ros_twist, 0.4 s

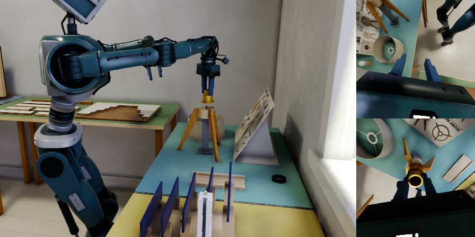R 587 -18 288, 0 0 -100, 36 -93 0, 34. L 408 370 305, 9 -53 -84, -86 39 -34, 48. Base. Camera 171 -1374 553, 20 94 -27, 98 -20 1

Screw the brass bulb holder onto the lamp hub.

right_twist: {linear: {x: 0.000, y: 0.000, z: -0.011}, angular: {x: 0.00, y: 0.01, z: 0.00}}
right_gripper: {position: 0.025}
left_twist: {linear: {x: 0.000, y: 0.000, z: 0.000}, angular: {x: 0.00, y: 0.00, z: 0.00}}
left_gripper: {position: 0.048}
cmd_vel: {linear: {x: 0.000, y: 0.000}, angular: {z: 0.000}}
